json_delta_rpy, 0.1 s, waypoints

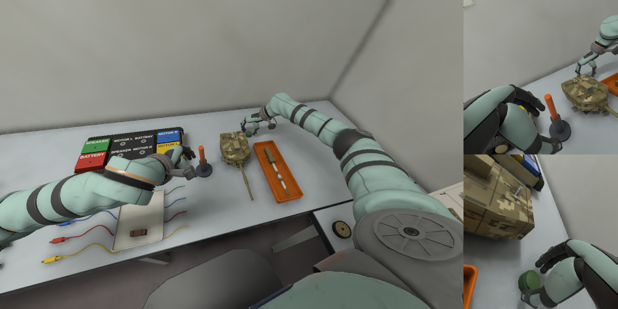R 623 -342 806, 0 0 -100, 71 70 0, 38, tips 13 14 105, 17 65 106, 4 64 106. L 418 -42 951, 2 -46 -89, -99 10 -8, 47, tips 13 -10 104, 17 -69 105, 3 -69 105. Base. Head -22 43. Camera 157 -32 1323, 55 -27 -79, -37 -93 6

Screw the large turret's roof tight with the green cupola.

{"right": {"position": {"x": 0.0, "y": 0.0, "z": -12.0}, "rotation": {"roll": -0.2, "pitch": -0.1, "yaw": -0.2}, "grip": 0.32, "thumb": {"thumb_x": 0.0, "thumb_y": 5.2, "thumb_z": 0.0}, "index": {"index_x": 0.0, "index_y": -7.2, "index_z": 0.0}, "middle": {"middle_x": 0.0, "middle_y": -7.4, "middle_z": 0.0}}, "left": {"position": {"x": -0.5, "y": -0.4, "z": 0.4}, "rotation": {"roll": 0.1, "pitch": 0.0, "yaw": 0.4}, "thumb": {"thumb_x": 0.0, "thumb_y": 0.5, "thumb_z": 0.0}, "index": {"index_x": 0.0, "index_y": 0.7, "index_z": 0.0}, "middle": {"middle_x": 0.0, "middle_y": 0.8, "middle_z": 0.0}}, "head": {"pan": 0.2, "tilt": -0.4}}
